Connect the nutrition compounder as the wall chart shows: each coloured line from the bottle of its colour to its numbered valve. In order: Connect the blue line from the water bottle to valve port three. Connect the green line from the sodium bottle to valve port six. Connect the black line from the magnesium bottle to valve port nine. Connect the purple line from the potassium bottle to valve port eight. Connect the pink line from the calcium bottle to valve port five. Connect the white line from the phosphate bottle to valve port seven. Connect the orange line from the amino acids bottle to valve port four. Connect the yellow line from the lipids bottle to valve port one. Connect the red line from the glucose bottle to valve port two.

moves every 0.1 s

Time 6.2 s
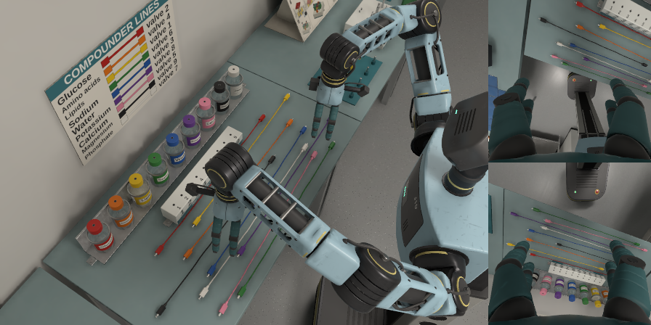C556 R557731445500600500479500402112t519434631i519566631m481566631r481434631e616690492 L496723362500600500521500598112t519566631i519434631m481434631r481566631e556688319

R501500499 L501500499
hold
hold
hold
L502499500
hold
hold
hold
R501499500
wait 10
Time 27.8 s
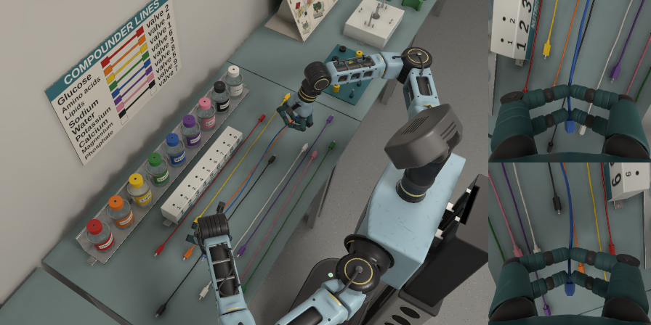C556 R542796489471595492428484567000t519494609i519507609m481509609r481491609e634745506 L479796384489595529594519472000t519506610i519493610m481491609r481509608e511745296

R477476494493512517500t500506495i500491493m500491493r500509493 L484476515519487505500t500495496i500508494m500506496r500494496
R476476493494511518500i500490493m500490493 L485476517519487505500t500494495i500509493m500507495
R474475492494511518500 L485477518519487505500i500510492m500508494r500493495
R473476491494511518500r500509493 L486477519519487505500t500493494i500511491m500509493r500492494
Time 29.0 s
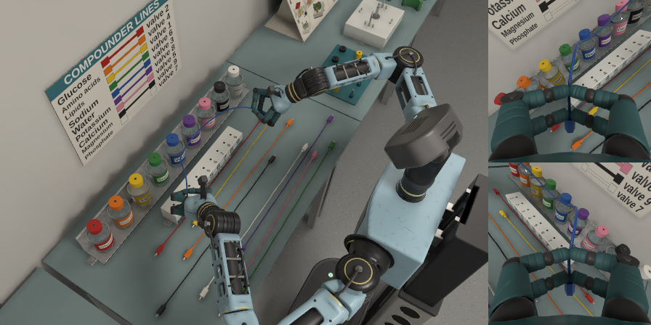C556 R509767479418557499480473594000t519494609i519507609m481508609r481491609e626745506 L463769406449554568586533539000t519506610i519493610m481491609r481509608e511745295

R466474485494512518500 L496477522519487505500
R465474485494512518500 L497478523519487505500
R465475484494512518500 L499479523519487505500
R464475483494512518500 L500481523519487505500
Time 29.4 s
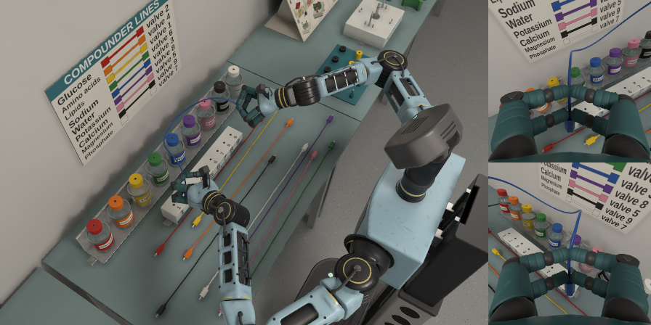C556 R496758474408540508499478598000t519494609i519507609m481508609r481491609e615747505 L461761414436535568577526558000t519506610i519493610m481491609r481509608e508746300

R463476483494512518500 L502482522519487505500
R463477482494512519500e456514484 L503484522518487506500
R462479481494512519500e454518479 L505486523519487506500
R460481481494512519500e452526472 L506490523519486506500e488527539
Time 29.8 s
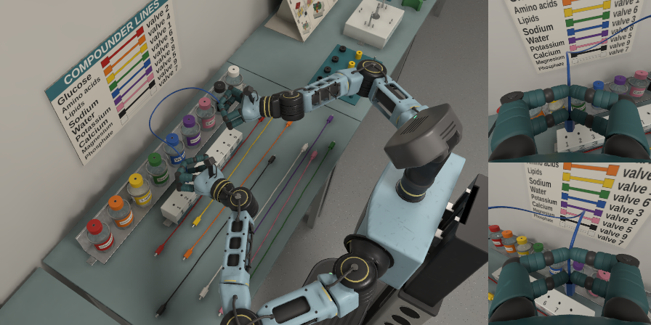C556 R482750468404521518516487598000t519494609i519507609m481508609r481491609e600752500 L462756422424516563565516574000t519506609i519493610m481491609r481509608e503751310

R456485482494512518500e450538462 L506496523519487505500e492535542
R453490484495512518500e450545452 L506503522518487505500e498543543
R451503489496509513500e456546446 L504518520514490504500e505547537
R449518495498506508500e464540445 L501536517t500497498e513551527
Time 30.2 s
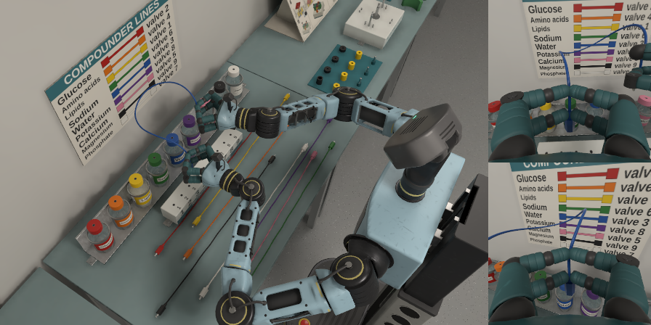C556 R465747463404505529529498596000t519494609i519507609m481508609r481491609e583765485 L463758430416501554554503584000t519505609i519493610m481491609r481509608e501765324

R451529502e472530450 L497548514e519550518
R455534505e477520455 L494551512e522547512
R463533507e482511463 L493548509e523541510
R470530507e485507467 L493543507e523536509
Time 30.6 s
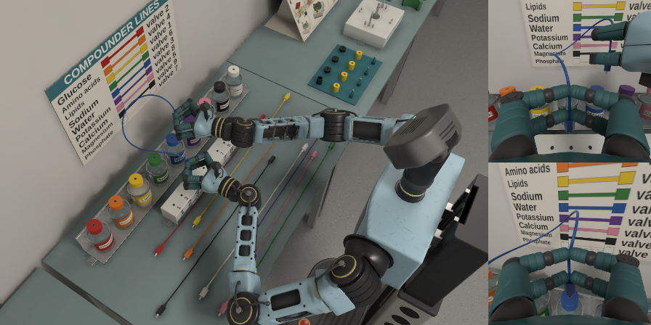C556 R449758465405504530530499595000t519494609i519507609m481508609r481491609e574773469 L460775434415500553553503585000t519506609i519493610m481491609r481509608e508781329

R478525506e488504473 L494535506500500500500e521530508
R484520504e490502477 L495528504e519525508
R491513502e494501484 L497519503e514516506
R497507501
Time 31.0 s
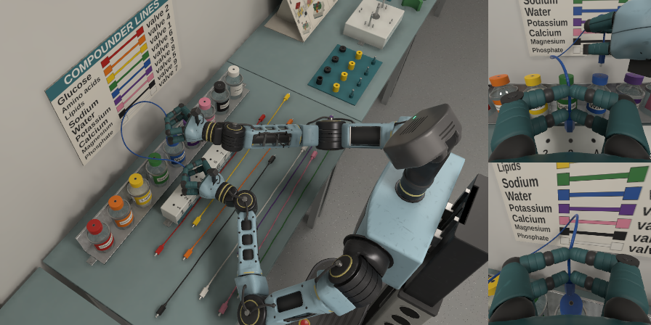C556 R443764467405503530530499595000t519494609i519507609m481508609r481491609e571774461 L458784436415500553553502585000t519506609i519493610m481491609r481509608e515790331

Rm500492494r500509494
Rt500504497i500494496m500494496r500506496 L501500500
Rt500503498i500496497m500496497r500504497
hold
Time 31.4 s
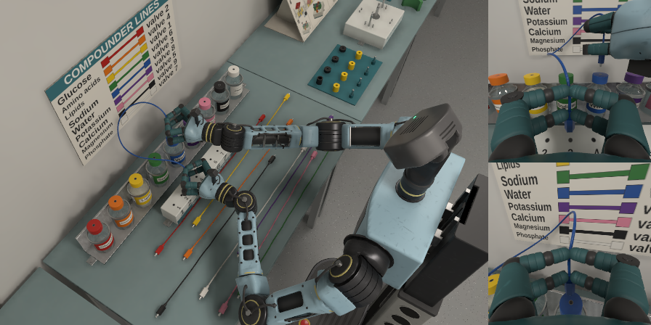C556 R443765467405503531530498595000t519494609i519507609m481508609r481491609e571774461 L458785436415500553553502585000t519506609i519493610m481491609r481509608e516791331

hold
hold
R502498501
hold
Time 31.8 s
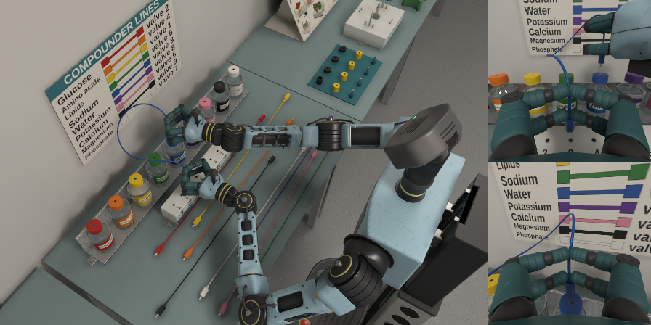C556 R443765467405503531530498595000t519494609i519507609m481508609r481491609e571774461 L458785436415500553553502585000t519506609i519493610m481491609r481509608e516791331

hold
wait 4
R502504501498499500500 L501504500500499498500
R503508502496499500500e501506496 L500509501499499496500e505506505
R503511503e502508493 L500511501e508509505
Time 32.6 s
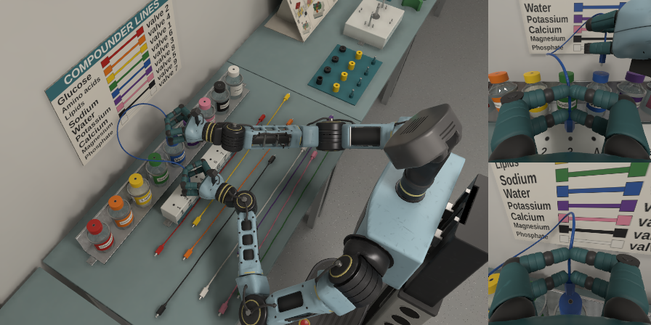C556 R443766467405504530530499595000t519494609i519507609m481508609r481491609e571775461 L458785436415501552553502585000t519506609i519493610m481491609r481509608e516791332

R502510502e501508492 L501510501e509510504
R502509501 L502509500e509509503
R502508500 L501508500e509509503
R502508500 L501508500e509508503
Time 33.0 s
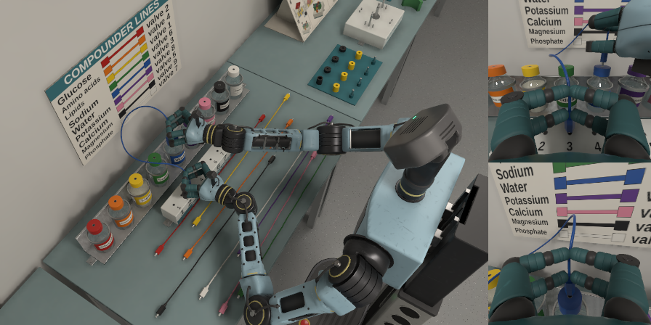C556 R443769468405505529530502596000t519494609i519507609m481508609r481491609e572777459 L458789436415503552552501585000t519506609i519493610m481491609r481509608e519795332

R501508500 L501508500e509508504
R501509500i500495497r500505497 L501509500e509508504
R500511501t500504497i500494496m500494496r500506496 L499511500e510508504
R499513502i500493495m500493495r500507495 L498513501e510509504
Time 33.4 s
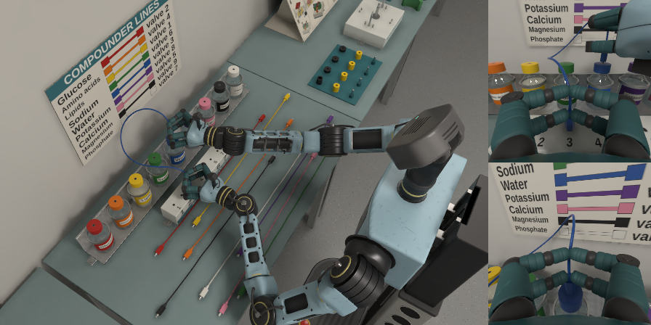C556 R444771467404504529529502596000t519494609i519507609m481508609r481491609e572778458 L458791436415503552552501585000t519506609i519493610m481492608r481508608e522797333

R498513502t500505496i500492494r500508494 L498513501e509508504
R498513502t500506496m500492494r500509494 L498512501500500499500
Ri500491493m500491493r500510493
hold
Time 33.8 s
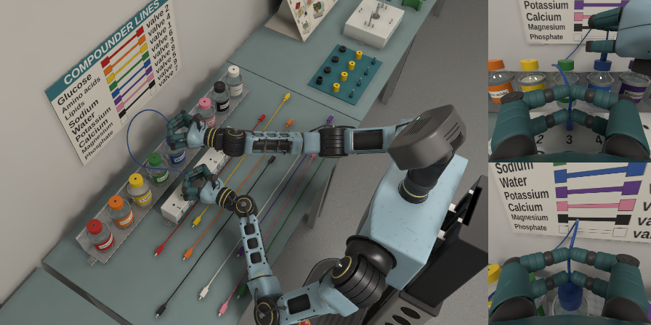C556 R444773467405504529529502596000t519494609i519507609m481508609r481491609e571778457 L458793436415503552552501585000t519505609i519493610m481492608r481508608e524799334

hold
R499504502 L499504501
R500501502 L499501501e505504502
R500498501 L499498501e507506503
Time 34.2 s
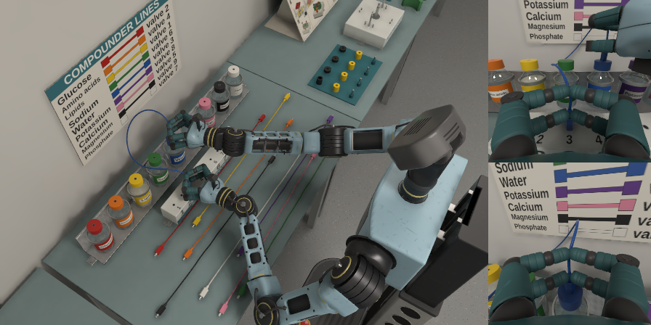C556 R443773467405505529529501596000t519494609i519507609m481508608r481491609e571778457 L458793436415504552552501585000t519505609i519493610m481492608r481508608e525799334

R501497501 L500497500e508506503
L500497500
L501497500
R502497500t500505496i500492494m500492495r500508494
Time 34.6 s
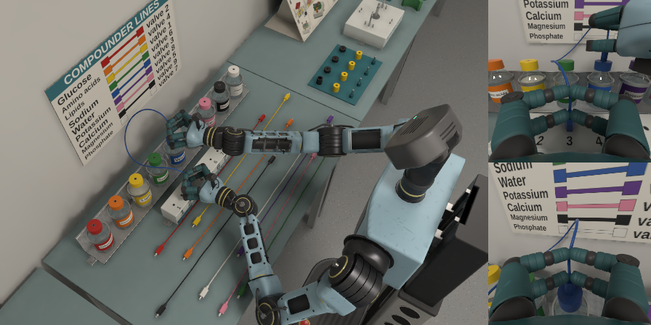C556 R443772468405505530530502595000t519494609i519507609m481508608r481491609e572778458 L458793436415504552552501585000t519506609i519493610m481492607r481508607e527801335

Rt500503498i500495497m500495497r500505497
Ri500496497m500496498r500504497
Ri500495497m500495497r500505497
Rt500504497i500494496m500494496r500506496
